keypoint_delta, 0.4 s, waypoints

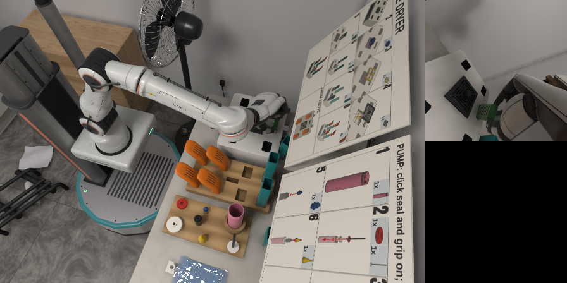R 193 873 577, 54 84 1, 32 -22 92, 21, tips 21 36 176, 21 95 178, 9 62 95, -14 58 85, -30 58 77. Base. Camera 979, -4 87 50, 100 4 0

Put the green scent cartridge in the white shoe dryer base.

R504492534500491471490508445t502525493i503475493m500501495r500501495l500501496 B500500500
